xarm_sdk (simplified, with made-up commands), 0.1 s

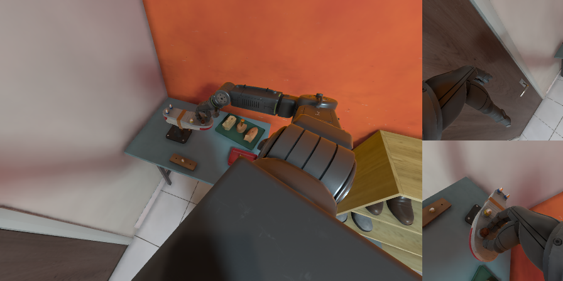R 471 -438 958, 1 -1 -100, 97 24 0, 24, tips 13 21 104, 20 57 105, 6 58 105, -8 34 55, -18 33 50. L 367 434 1552, 0 0 -100, -100 0 0, 81, tips 13 10 103, 18 -89 104, 3 -89 105, -11 -90 102, -24 -88 86. Base. Head -50 54. Camera 100 -56 1523, 38 -44 -81, -76 -65 0
right.set_servo_cartesian([470.6, -437.5, 958.2, 179.7, 0.6, 104.0])
right.set_gripper_position(252)
right.move_thumb(12.8, 20.9, 104.3)
right.move_index(20.2, 57.3, 105.2)
right.move_middle(5.5, 57.5, 105.4)
right.move_ring(-7.9, 34.0, 55.3)
right.move_little(-17.7, 33.2, 49.8)
left.set_servo_cartesian([367.2, 433.8, 1552.3, 179.9, 0.0, -90.0])
left.set_gripper_position(850)
left.move_thumb(12.7, 10.3, 103.3)
left.move_index(17.7, -89.0, 104.3)
left.move_middle(3.3, -89.5, 105.3)
left.move_ring(-10.6, -90.1, 102.1)
left.move_little(-23.6, -87.9, 85.7)
base.move(0.0, 0.0, 0.0)
head.move(-49.5, 54.2)

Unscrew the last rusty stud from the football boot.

right.set_servo_cartesian([466.5, -448.8, 958.4, 179.9, -0.1, 103.8])
right.set_gripper_position(29)
right.move_thumb(14.8, 41.9, 97.3)
right.move_index(18.2, 47.2, 102.2)
right.move_middle(4.5, 46.5, 101.4)
right.move_ring(-8.0, 34.0, 53.4)
right.move_little(-17.7, 33.2, 48.8)
left.set_servo_cartesian([367.1, 433.9, 1552.2, 179.9, 0.0, -90.0])
base.move(0.1, -0.1, 0.0)
